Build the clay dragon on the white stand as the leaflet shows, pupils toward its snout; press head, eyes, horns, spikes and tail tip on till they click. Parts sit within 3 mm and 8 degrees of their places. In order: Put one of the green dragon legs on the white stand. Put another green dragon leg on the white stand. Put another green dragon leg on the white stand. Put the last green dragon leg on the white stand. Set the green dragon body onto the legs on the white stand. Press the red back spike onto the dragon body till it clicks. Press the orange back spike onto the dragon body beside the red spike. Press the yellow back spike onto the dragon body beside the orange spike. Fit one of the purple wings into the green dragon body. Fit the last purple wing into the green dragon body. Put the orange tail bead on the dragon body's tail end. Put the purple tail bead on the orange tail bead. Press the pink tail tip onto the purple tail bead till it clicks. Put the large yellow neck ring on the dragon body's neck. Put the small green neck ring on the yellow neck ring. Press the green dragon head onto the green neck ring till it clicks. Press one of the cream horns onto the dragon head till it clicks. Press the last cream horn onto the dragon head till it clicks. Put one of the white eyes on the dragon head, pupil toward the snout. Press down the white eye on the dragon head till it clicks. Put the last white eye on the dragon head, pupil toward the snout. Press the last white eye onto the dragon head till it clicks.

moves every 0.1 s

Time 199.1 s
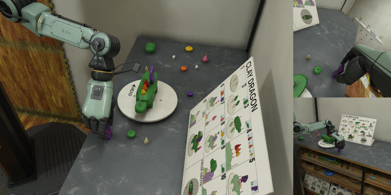C544 R469662388500600501477501403023t519526648i520585650m508552589r487548579e398591460

Rt500503500i501494500
Rt500501500i500497499
Rt501506499i501493498m500500498r500501498
Rt501512498i501489497m500499496r500500496
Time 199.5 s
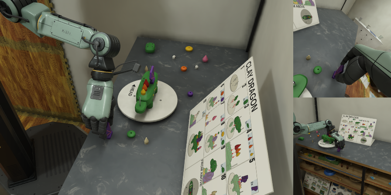C544 R469662388500600501477501403021t519527649i520582650m508552589r487548579e398591460

Rt501513497i501488497
R500499500t501513497m500500496r500500497
R500496500i502487497m500500496r500500497
R500487501m500500496r500500497
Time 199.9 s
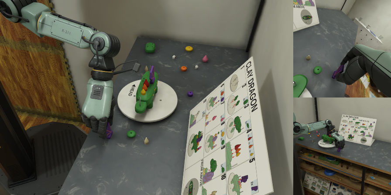C544 R469661388500600501477501403019t519528648i520582650m508552584r487549574e398591460

R500477501500500501500m500500496r500501497
R503467504m500500496r500501497
R508459511
R513460520m500501497r500501497
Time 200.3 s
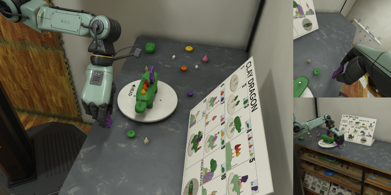C544 R471647391500600500477500403019t519528648i520582650m508552579r487549570e398591461

R519467529
R523475536
R526483540m500501499r500502499
R528488542
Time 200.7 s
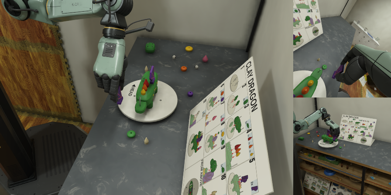C544 R481636405500600500477500403020t519528648i520582650m508553577r487551568e403590463

R527491543
R527494543
R527496543
R523499537
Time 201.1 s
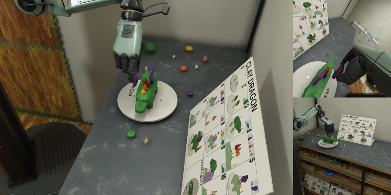C544 R493633424499600500477500403020t519528648i520582650m508554576r487552568e412588467

R517504526
R510506515
R504503506
hold
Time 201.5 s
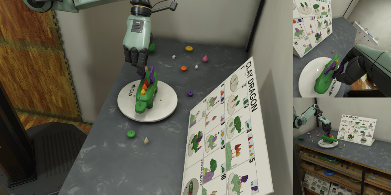C544 R498634432499600500477500403020t519528648i520582650m508554576r487552568e416586469

hold
R500500499500500499500
R500501498499500499500
R500502499
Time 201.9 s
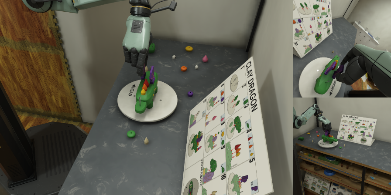C544 R498635431500600500477500403020t519528648i520582650m508554576r487552568e416586469

R500502500
R500503500
R500504500
R500505500
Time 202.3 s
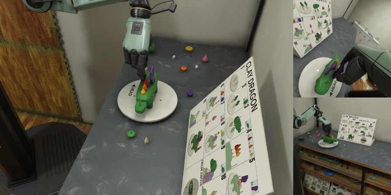C544 R498636431500600500477500403020t519528648i520582650m508554576r487552568e415586469

R500504500
R500503500
R500503500
hold
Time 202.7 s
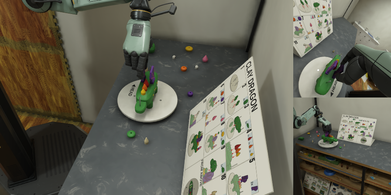C544 R498638431500600500477500403020t519528648i520582650m508554576r487552568e415586469

hold
Rt501509498i501491498
Rt500503500i500497500
Rt500499500i500501500
hold
Rt500499500
Ri500501500
Rt500497500i500503500
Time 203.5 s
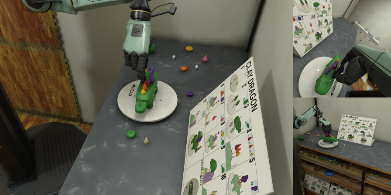C544 R498638431500600500477500403024t519526648i520584650m508554576r487552568e415586469

Rt501494500i500507500m500499504r500498503
Rt500495500m500499508r500497507
Rt500498500m500498509r500497508
Rm500500507r500499507
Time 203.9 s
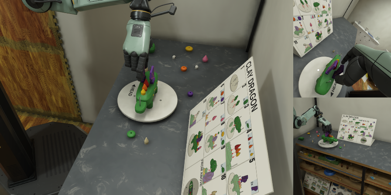C544 R498638431500600500477500403031t519521648i520590650m508552584r487549574e415586469

Rm500500505r500500505
Rr500500503
Rm500500502
R500498500
